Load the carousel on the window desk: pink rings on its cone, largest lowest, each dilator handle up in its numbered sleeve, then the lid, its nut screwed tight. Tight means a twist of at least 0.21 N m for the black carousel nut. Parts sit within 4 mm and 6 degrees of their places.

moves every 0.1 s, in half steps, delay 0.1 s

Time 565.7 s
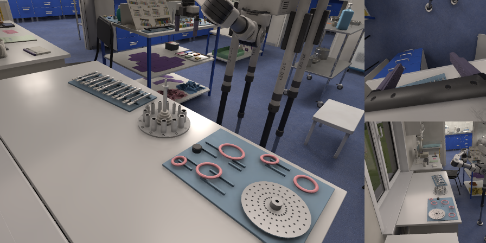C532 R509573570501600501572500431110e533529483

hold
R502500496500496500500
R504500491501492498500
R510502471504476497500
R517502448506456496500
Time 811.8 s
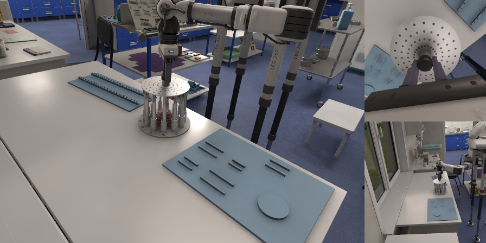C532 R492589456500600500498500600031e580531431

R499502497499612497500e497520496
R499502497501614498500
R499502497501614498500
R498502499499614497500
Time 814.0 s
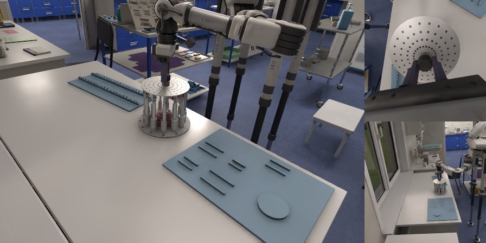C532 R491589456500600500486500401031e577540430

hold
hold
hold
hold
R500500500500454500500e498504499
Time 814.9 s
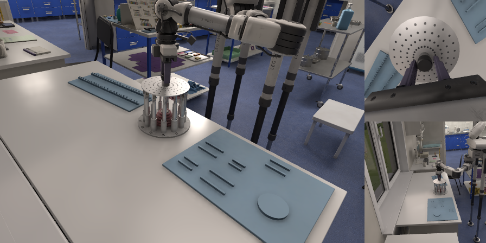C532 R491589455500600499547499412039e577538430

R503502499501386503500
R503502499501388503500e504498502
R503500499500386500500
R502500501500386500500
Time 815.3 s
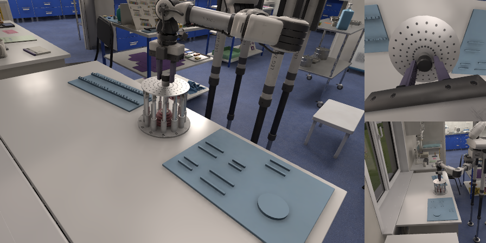C532 R491589455500600500597500475039e578537430

R502500501499386502500
R504500502499386502500
R504500502501386503500
R502500501501388503500
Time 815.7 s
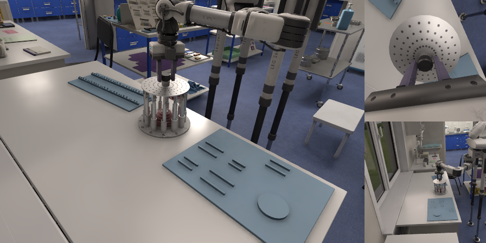C532 R492589455500600500584500555039e579534431

R502500501499388502500
R501500503500386500500e497492501
R501500503500386500500
R499498502499386502500
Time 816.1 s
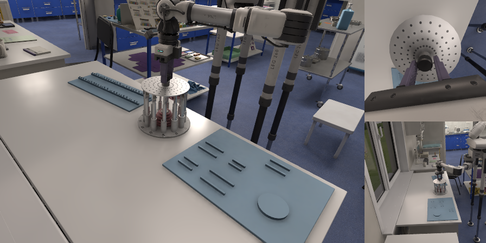C532 R492589456500600500517500599039e579532431

R499498502499386502500
R498500504499386502500
R499500502499386502500
R496500503499386502500e497488501
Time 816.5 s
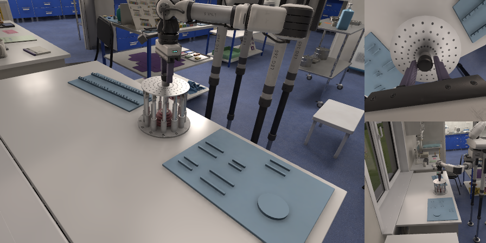C532 R492589456500600500439500579039e579527431

R497500501499386502500
R497500501500388500500
R497500501501388503500
R497500501499386502500
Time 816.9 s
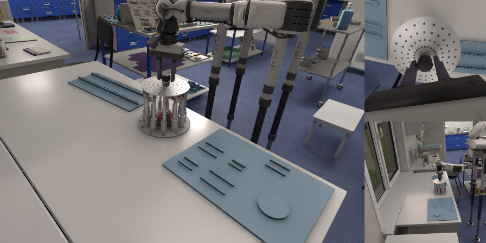C532 R491589456500600500400500509039e578524432

R498500499499386502500
R496500498499386502500e496482503
R499500497500394500500
R498500499502432501500
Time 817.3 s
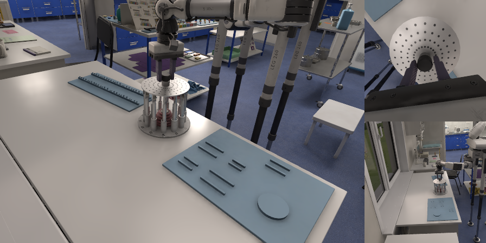C532 R491589456500600499426499433039e578519433

hold
R500500500500496500500
hold
hold
R500500500500500500461
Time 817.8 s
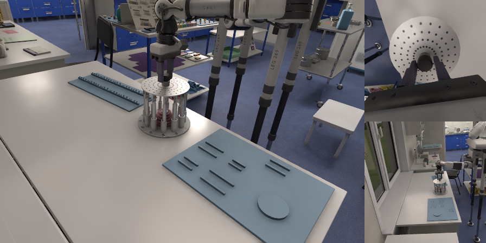C532 R491589456500600500441500419039e578519433

hold
hold
hold
hold
hold
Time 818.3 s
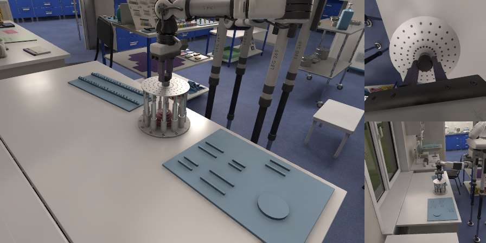C532 R491589456500600500441500419031e578519433

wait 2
R500500500500546500500
R502500501500592500500
R502500501500612500500
R502500501501614498500e503526495
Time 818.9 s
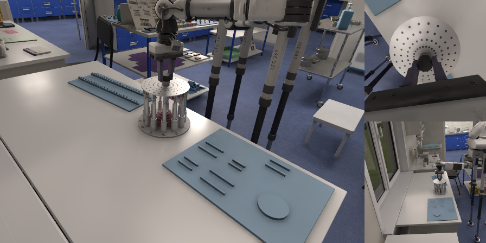C532 R491589456500600500409500459031e578521432

R503500499501614498500
R503500499499614497500
R503500499499614497500
R503500499499614497500
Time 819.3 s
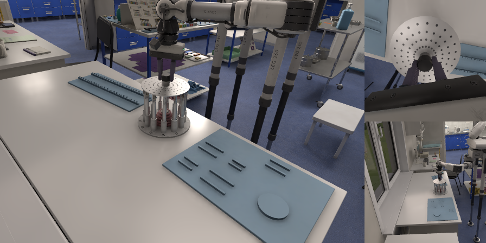C532 R492589456499600500408500540031e579526432

R501500498499614497500e497522496
R502500496499614497500
R502500496499614497500
R502500496499614497500
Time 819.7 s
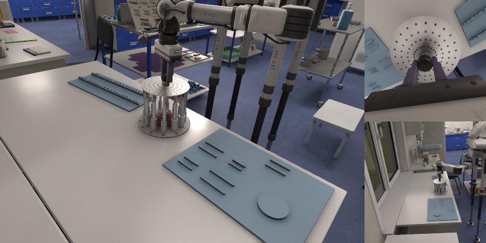C532 R492589456499600500467500595031e580530431

R499500497499614497500
R499500497499614497500
R499500497499614497500e495518497
R499500497499614497500
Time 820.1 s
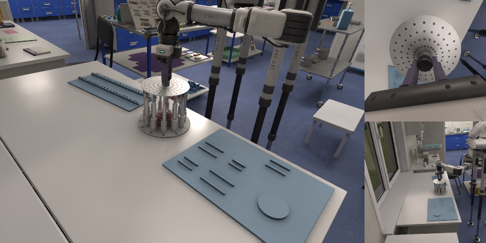C532 R492589455500600500548500588031e579533431

R499500497501614498500
R498500499501614498500
R498500499501614498500
R498500499501614498500
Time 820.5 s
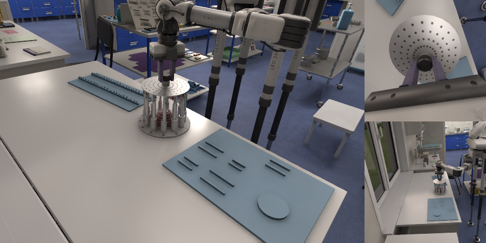C532 R492589455499600500597501524031e579536431

R497500501501612498500
R497500501499612497500
R499500502499614497500
R499500502500614496500e490514497
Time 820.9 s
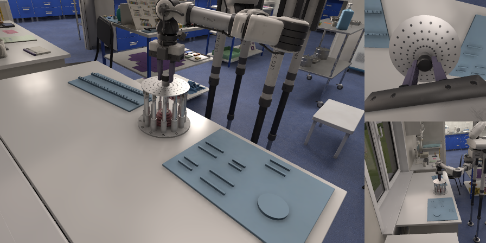C532 R491589455499600500584501446031e579538430

R499500502500614496500
R499500502499614497500
R501500503498614499500
R501500503498606499500
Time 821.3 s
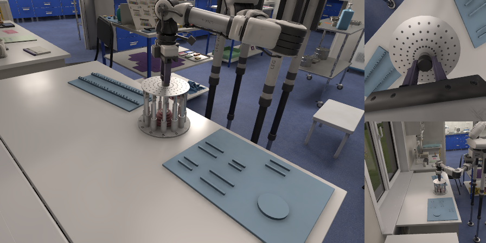C532 R491589455499600501517501401031e577540430

R502500501498568499500
R500500500498528499500
R501500498
hold
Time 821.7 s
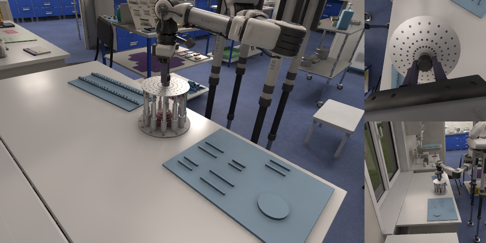C532 R491589456500600501486501401031e577540430

R501500498498498499510
R501500498498498499508
hold
hold
hold
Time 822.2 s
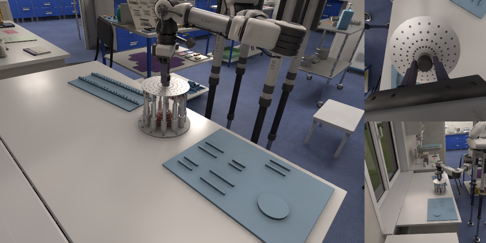C532 R491589455500600500487500401039e577540430

hold
hold
hold
R500500500500454500500
R501500498500408500500e500500500
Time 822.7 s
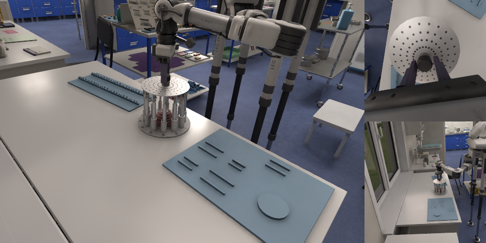C532 R491589455500600500498500400039e577540430

R501500498499388502500
R501500498499388502500
R501500498499386502500
R503500499499386502500
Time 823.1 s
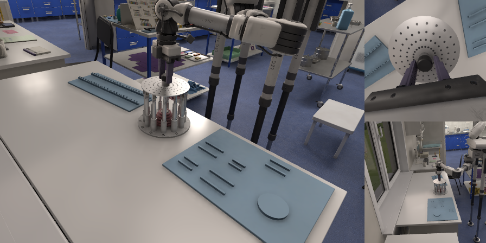C532 R491589455500600499572500430039e578538430

R503500499499386502500
R503500499502386501500
R503500499501386503500e504496502
R503500499499386502500
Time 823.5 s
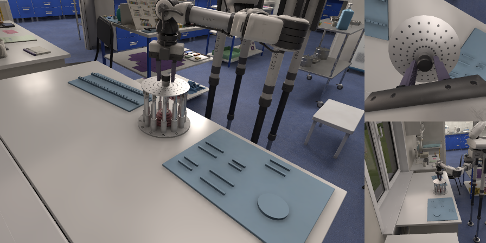C532 R492589455500600500600500506039e579536430

R504500502499388502500
R503500504501388503500
R501500503501386503500
R502500501500386500500
